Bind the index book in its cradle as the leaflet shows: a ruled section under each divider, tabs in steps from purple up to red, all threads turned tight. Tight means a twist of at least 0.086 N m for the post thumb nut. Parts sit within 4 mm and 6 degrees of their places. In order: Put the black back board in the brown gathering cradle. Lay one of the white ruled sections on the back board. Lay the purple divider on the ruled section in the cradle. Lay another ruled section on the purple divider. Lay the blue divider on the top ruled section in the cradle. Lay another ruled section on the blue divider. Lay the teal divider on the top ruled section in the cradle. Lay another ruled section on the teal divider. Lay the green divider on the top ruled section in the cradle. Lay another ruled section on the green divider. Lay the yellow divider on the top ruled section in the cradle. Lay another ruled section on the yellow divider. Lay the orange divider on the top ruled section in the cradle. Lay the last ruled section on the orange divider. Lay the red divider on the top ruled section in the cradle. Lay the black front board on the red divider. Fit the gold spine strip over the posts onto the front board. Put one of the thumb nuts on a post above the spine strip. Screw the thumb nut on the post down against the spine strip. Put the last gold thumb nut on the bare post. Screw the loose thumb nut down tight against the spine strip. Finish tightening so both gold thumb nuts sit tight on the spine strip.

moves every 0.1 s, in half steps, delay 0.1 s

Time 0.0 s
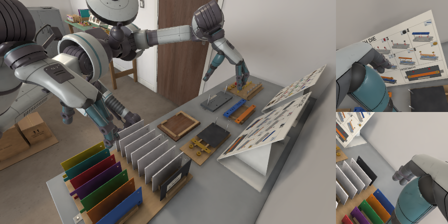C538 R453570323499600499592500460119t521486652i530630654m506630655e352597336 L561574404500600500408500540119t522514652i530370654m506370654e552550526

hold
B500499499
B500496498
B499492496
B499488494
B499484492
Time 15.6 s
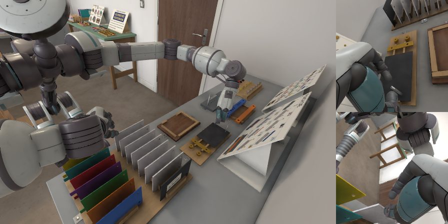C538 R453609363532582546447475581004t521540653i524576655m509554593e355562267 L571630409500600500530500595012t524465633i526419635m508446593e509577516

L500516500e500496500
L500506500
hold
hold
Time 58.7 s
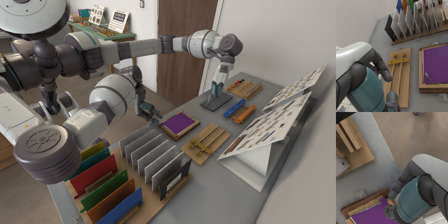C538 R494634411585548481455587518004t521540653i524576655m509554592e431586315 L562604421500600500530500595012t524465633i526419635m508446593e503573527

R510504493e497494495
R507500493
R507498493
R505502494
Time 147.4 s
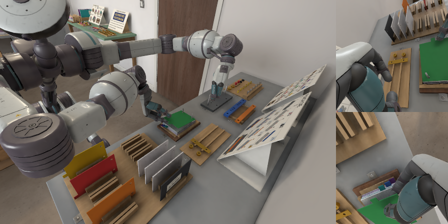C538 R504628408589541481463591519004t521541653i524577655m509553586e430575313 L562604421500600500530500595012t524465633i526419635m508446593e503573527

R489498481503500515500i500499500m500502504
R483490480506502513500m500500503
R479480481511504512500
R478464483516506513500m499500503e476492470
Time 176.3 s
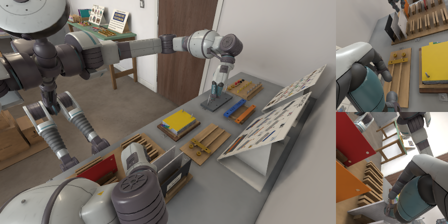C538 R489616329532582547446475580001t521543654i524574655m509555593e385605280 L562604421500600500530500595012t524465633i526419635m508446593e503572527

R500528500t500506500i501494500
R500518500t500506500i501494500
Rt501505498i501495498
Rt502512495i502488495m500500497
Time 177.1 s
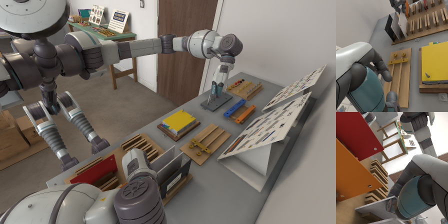C538 R489620329532583547446476580000t521550653i528567655m509554589e384607280 L562604421500600500530500595012t524465633i526419635m508446593e503572527

Ri499480491m500500496
Rm500500496
hold
Rt505519493m500500496
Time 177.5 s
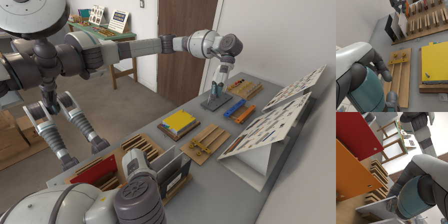C538 R489620329532583547446475581000t519551652i526567655m509554583e384607280 L562604421500600500530500595012t524465633i526419635m508446593e503572527

R500498500
R500490500t507519493i503480492m500501497
R500480500
R500460500
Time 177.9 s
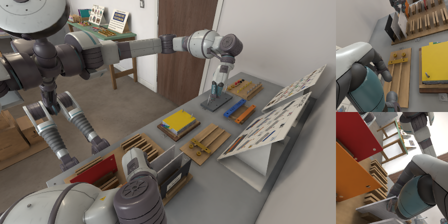C538 R489618329532583547446475581000t520550652i527567655m509555580e385606280 L562604421500600500530500595012t524465633i526419635m508446593e503572527

R500442500
R500422500
R500414503499500498500
R500416510496500498500
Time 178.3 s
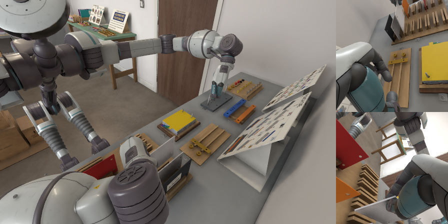C538 R489603329532583546446476581000t521550653i528567655m509555580e387598279 L562604421500600500530500595012t524465633i526419635m508446593e503572527

R501428519493500493500
R503452535486498488500
R503478549480498482500t507519492i501480491m500501499
R503498559476496480500
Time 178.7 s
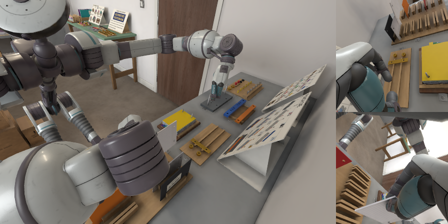C538 R490592336539584538444489582000t521550652i528567655m509556579e389591279 L562604421500600500530500595012t524465633i526419635m508446593e503572527

R502504562474496477500
R503506567474496477500
R503508567474496477500
R503508567474496477500
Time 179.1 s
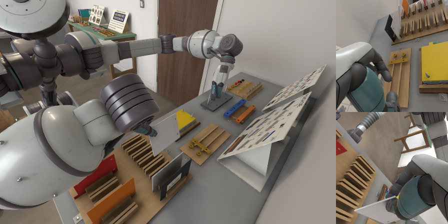C538 R492593350552582522442516580000t521550652i528567655m509556579e390587279 L562604421500600500530500595012t524465633i526419635m508446593e503572527

R503506567474496477500t508520493
R502508565472496478500
R502508565472496478500
R502508565474496477500
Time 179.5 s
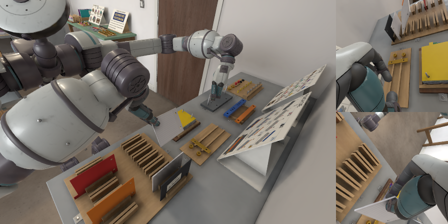C538 R493595363565575507445542572000t521550653i528567655m509556579e395582281 L562604421500600500530500595012t524465633i526419635m508446593e503572527

R505508565474496477500e529466516
R503510564474496477500
R503512564472496478500t509520492
R503516564472496478500
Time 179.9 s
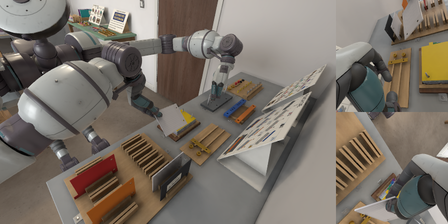C538 R494596377577563494452565559000t521550653i528567655m509556579e402575286 L562604421500600500530500595012t524465633i526419635m508446593e503573527

R505520563473496475500
R506530557473496475500
R508536556472496478500
R508542556472496478500
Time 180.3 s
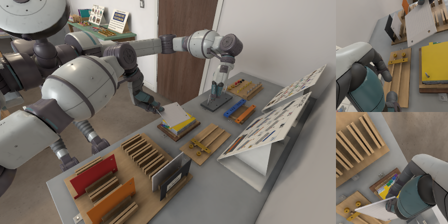C538 R496602390588546485464583542000t521550653i528567655m509556579e411571293 L562604421500600500530500595012t524465633i526419635m508446593e503573527

R508544553472496478500t510520492
R510544552474496477500
R509544550475496478500e550492557
R510542545478498483500e545494549
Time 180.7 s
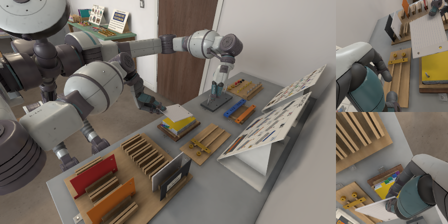C538 R499610401594527480478595524000t522550653i528567655m509556579e422570304 L562604421500600500530500595012t524465633i526419635m508446593e503572527

R511536534485498489500
R511528522
R508516511499500498500t511520492
hold
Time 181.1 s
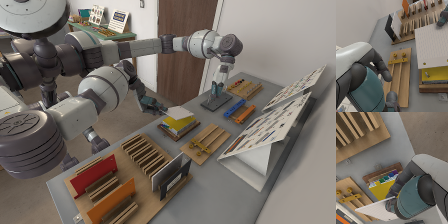C538 R501616407596520479483597517000t522550653i528567655m509556579e428571311 L562604421500600500530500595012t524465633i526419635m508446593e503572527

R500502500
hold
hold
R499500498502500499500
R499500498505500497500
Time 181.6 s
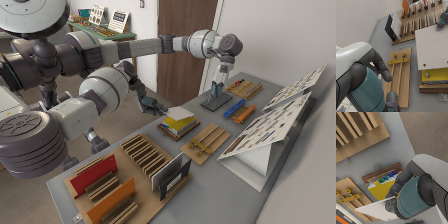C538 R501616407596520479483597517000t522550653i528567655m509556579e428571311 L562604421500600500530500595012t524465633i526419635m508446593e503572527

R500498500509500496500
R503498500511502495500
R506502505508502497500
R510502510505500497500
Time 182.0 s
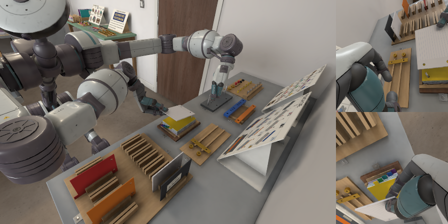C538 R501616407596519479486596523000t522550653i528567655m509556579e427575309 L562604421500600500530500595012t524465633i526419635m508446593e503572527

R512502514
R512502514
R510502510e509494513
R506502505
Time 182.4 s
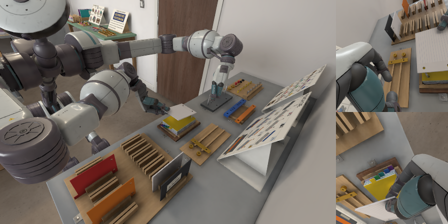C538 R504616410596518480487596525000t522550653i528567655m509556579e428575311 L562604421500600500530500595012t524465633i526419635m508446593e503573527

hold
hold
hold
R500502500
R500506500
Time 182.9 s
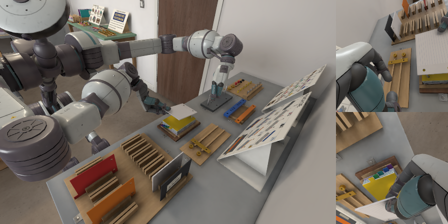C538 R505617410596518480487596525000t522550653i528567655m509556579e429575312 L562604421500600500530500595012t524465633i526419635m508446593e503573527

R500510500
R500512500
R500514500
R500514500
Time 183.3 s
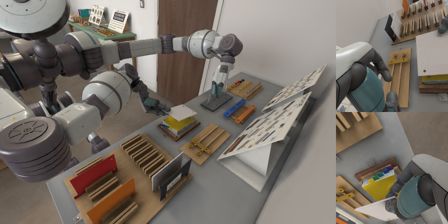C538 R505619410596518480487596525000t522550653i528567655m509556579e429577312 L562604421500600500530500595012t524465633i526419635m508446593e503573527

R500512500
R500510500
R500506500
hold
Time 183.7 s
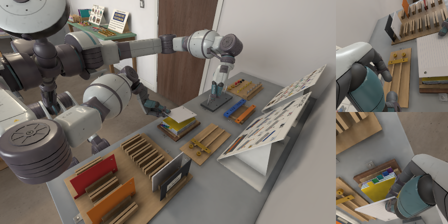C538 R505621410596518480487596525000t522550653i528567655m509556579e429578312 L562604421500600500530500595012t524465633i526419635m508446593e503573527

hold
R500500500
R500502500
R500506500500498500500
R500510500
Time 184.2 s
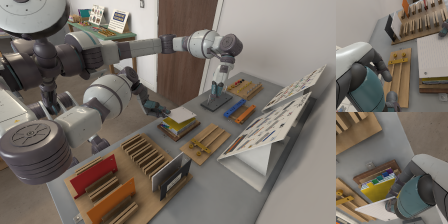C538 R505622410596518480487596525000t522550653i528567655m509556579e429578312 L562604421500600500530500595012t524465633i526419635m508446593e503573527

R499512498
R500512500
R500510500
R500508500
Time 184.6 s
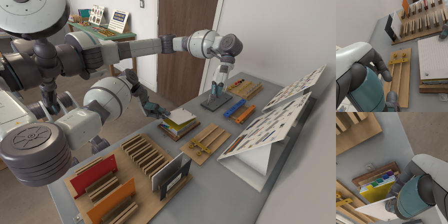C538 R505625410596518481487596525000t522550653i528567655m509556579e428581311 L562604421500600500530500595012t524465633i526419635m508446593e503573527

hold
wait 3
R499502498
R499504498
Rt508515494i500484493e501494502
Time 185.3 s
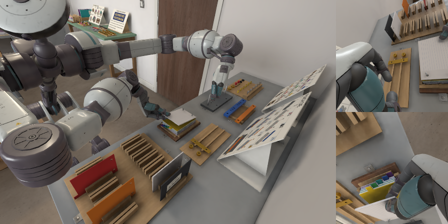C538 R505625410596518481487596525000t522550653i528567655m509556579e428581311 L562604421500600500530500595012t524465633i526419635m508446593e503573527

Rt503505498i500495498
R500500497t500499500i500501500
hold
R500500497500502503500i500501500
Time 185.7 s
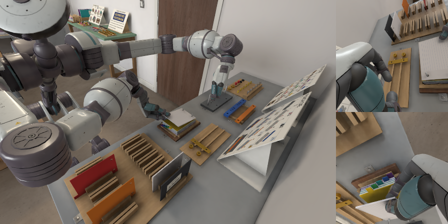C538 R505626410596518481487596524000t521548653i528568655m509556579e428580311 L562604421500600500530500595012t524465633i526419635m508446593e503573527

R500498497502502506500t501500500
R502498499503500510500t501497500i500502500
R502498496503500518500t501493500i499506500m500499504
R504496495505500524500t500492500i498508499m500498508
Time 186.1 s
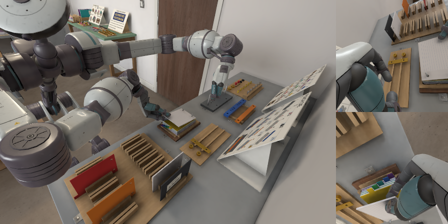C538 R505626409595524480481595526000t522547653i528570655m509556579e428580311 L562604421500600500530500595012t524465633i526419635m508446593e503573527

R503494493507500527500t500495501i497505500m500498509
R500494493506500525500t499498500i497502500m500499509e498488497
R494496487504500519500m500500506
R489494481503500515500
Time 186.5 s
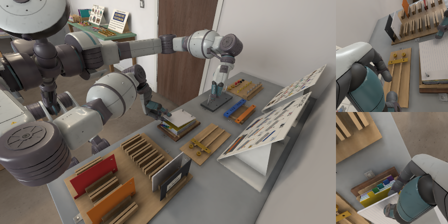C538 R505626407589542482464589529004t522540653i525577655m509554590e427578310 L562604421500600500530500595012t524465633i526419635m508446593e503572527

R482490478508502514500m500501502
R478480479512502514500
R476464483519504516500
R474450484523506518500
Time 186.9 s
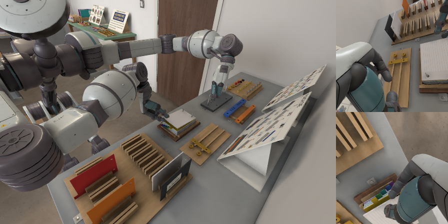C538 R500623403584552484455582536005t521541653i524577655m509555592e423578305 L562604421500600500530500595012t524465633i526419635m508446593e503573527

R472446478527506520500e469498466
R471450469527506520500
R469462446525506519500
R467474425524506517500
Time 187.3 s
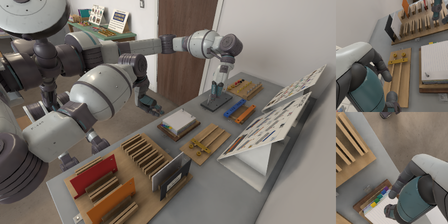C538 R493612398575566492446566552005t521541653i524577655m509555593e414579296 L562604421500600500530500595012t524465633i526419635m508446593e503573527

R463484409523506515500
R461488400520504515500
R463490396519504513500
R464490398519504513500
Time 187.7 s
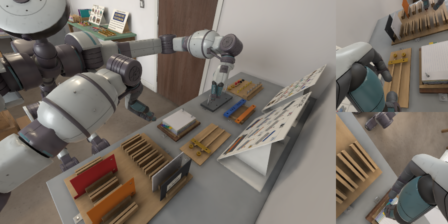C538 R485609378566575502442550564005t521541653i524577655m509555593e396586282 L562604421500600500530500595012t524465633i526419635m508446593e503573527

R463492396519504516500
R463492396519506516500e416516461
R463492396519506513500e417512466
R462492394519504513500
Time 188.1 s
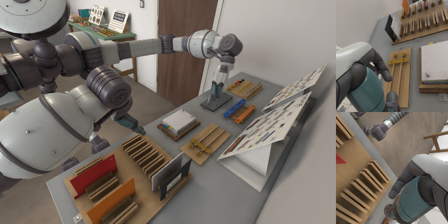C538 R477607359559580510440536571005t521541653i524577655m509555593e382590275 L562604421500600500530500595012t524465633i526419635m508446593e503573527

R462494394519504516500
R465492395519506516500
R465492395519506516500
R463492396518504515500
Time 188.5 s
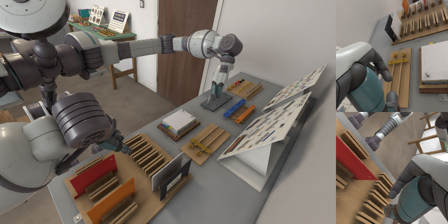C538 R468605334550584522439516578005t521541653i524577655m509555593e362593269 L562604421500600500530500595012t524465633i526419635m508446593e503573527

R463494396518504515500
R464498398519504516500
R470504406519506516500
R477512416519506516500
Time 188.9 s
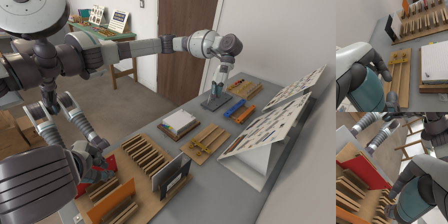C538 R460604314543585532440500580005t521541653i524577655m509555593e354595267 L562604421500600500530500595012t524465633i526419635m508446593e503573527

R484522428519504516500
R489526439519504516500
R494524457514504512500
R496518473509504509500
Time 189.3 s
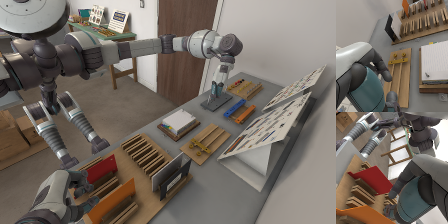C538 R455608298534583544445479581005t521541653i524577655m509555593e352598268 L562604421500600500530500595012t524465633i526419635m508446593e503573527

R498510487e499496498
hold
hold
hold
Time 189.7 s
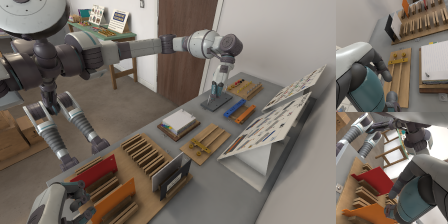C538 R455610295533582546446476581005t521541653i524577655m509555593e351598267 L562604421500600500530500595012t524465633i526419635m508446593e503573527

R500504500
R500510500
R502518499
R502524499
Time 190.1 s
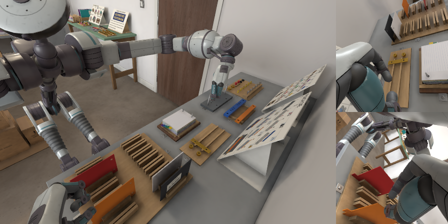C538 R455611295532583546446476581005t521541653i524577655m509555593e351598267 L562604421500600500530500595012t524465633i526419635m508446593e503573527

R503530500
R500532500i499499500
R500530500t500504500i500495500
R500528500
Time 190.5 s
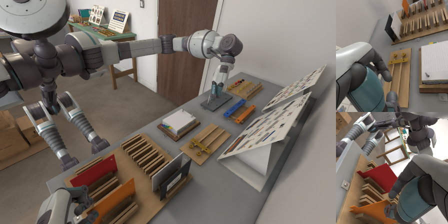C538 R455617295532583546446476581005t521541653i524577655m509555593e351601268 L562604421500600500530500595012t524465633i526419635m508446593e503573527

R500522500i501495500
R500514500t500503500i501495500
Rt500503500i501495500
Rt500503500i500495500
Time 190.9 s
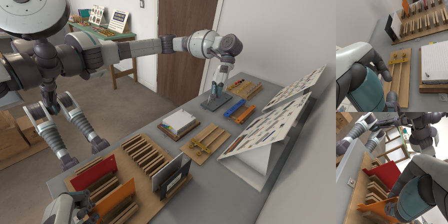C538 R455622295533583546446476581000t521545653i524571655m509555593e350603268 L562604421500600500530500595012t524465633i526419635m508446593e503573527

Rt500503500i500496500
Rt500503500i500497500
Rt500502499i501495498
Rt501509497i502489496m500499497
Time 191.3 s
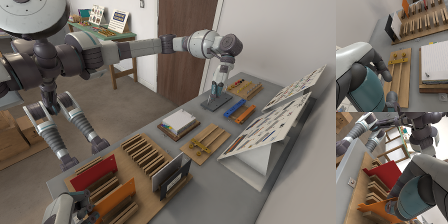C538 R455622295533583546446476581000t521547653i525567656m509555593e350603268 L562604421500600500530500595012t524465633i526419635m508446593e503573527

Rt502516494i503483493m500499496
Rt502518494i503483493
Ri503483493m500500496
Rm500500496
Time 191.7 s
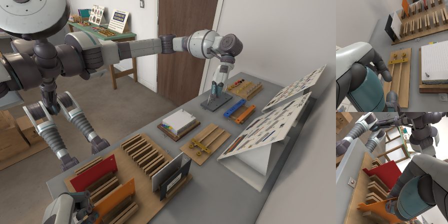C538 R455622295532583546446476581000t521549653i525565655m509554588e350603268 L562604421500600500530500595012t524465633i526419635m508446593e503573527

Rm500500496
R500492500m500500496
R500480500
R500460500m500500496
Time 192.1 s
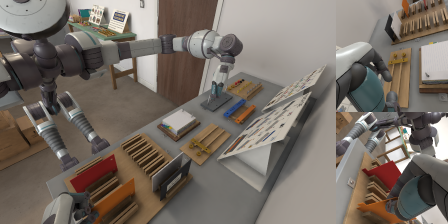C538 R455620295532583546446476581000t521549653i525565655m509554583e350602268 L562604421500600500530500595012t524465633i526419635m508446593e503573527

R500442500
R500422500
R501412502m500501498
R504416512498498497500
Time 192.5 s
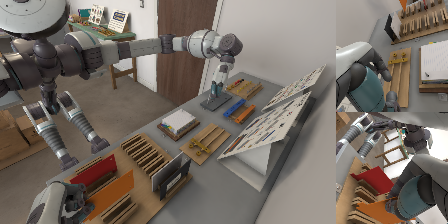C538 R455604295533583546447476581000t521549653i525565655m509554580e353596267 L562604421500600500530500595012t524465633i526419635m508446593e503573527

R508428526493498493500
R516454550486498488500
R524478571480498482500e507480500
R528494585476496480500e510484500
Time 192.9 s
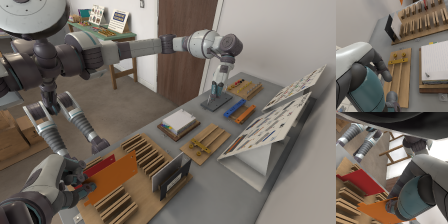C538 R459593305539584538444489582000t521549653i525565655m509555579e355590267 L562604421500600500530500595012t524465633i526419635m508446593e503573527

R529502590474496477500
R531508593474496477500
R531504593473496475500
R530506591473496475500
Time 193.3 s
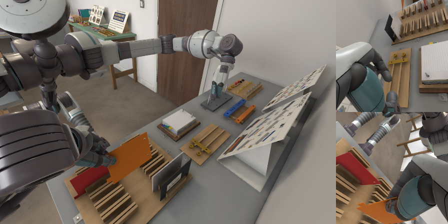C538 R465594322550583524442512580000t521549653i525565655m509555579e359588267 L562604421500600500530500595012t524465633i526419635m508446593e503573527

R530506591475496476500
R530508591475496476500
R531508593473496475500
R531508593473496475500
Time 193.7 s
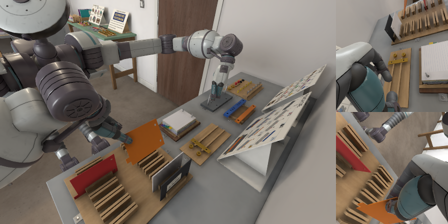C538 R474595344566575507445542572000t521549653i525565655m509555579e370585270 L562604421500600500530500595012t524465633i526419635m508446593e503573527

R531508593473496475500
R530508591473496475500e563470524
R532510590473496475500t503517494m500501499e571470531
R533514589474496477500e574472536
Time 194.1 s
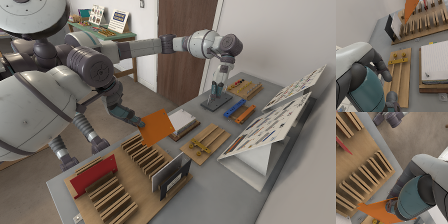C538 R481596363578562494453565559000t521549653i525565655m509555579e385579276 L562604421500600500530500595012t524465633i526419635m508446593e503573527

R533522589474496477500
R534530586473496475500
R534538583473496475500
R537544579473496475500
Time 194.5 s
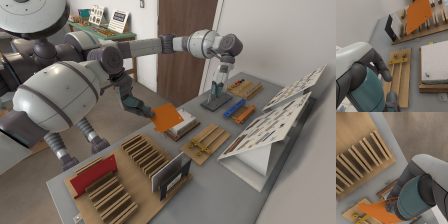C538 R489601382588545486464583543000t521549653i525565655m509556578e402575286 L562604421500600500530500595012t524465633i526419635m508446593e503572527

R537546579474496477500e583492569
R537544579474496477500e582490574
R536544575475496478500e578496575
R532542563480498482500e565504567
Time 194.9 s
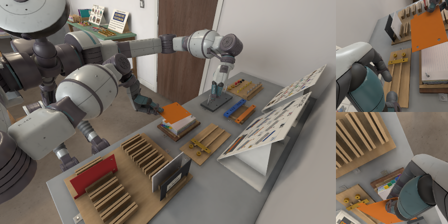C538 R497610398595527481478594525000t521549653i525565655m509556578e420573301 L562604421500600500530500595012t524465633i526419635m508446593e503573527

R527536549485498486500
R518526532
R510518515496500498500
R505508504
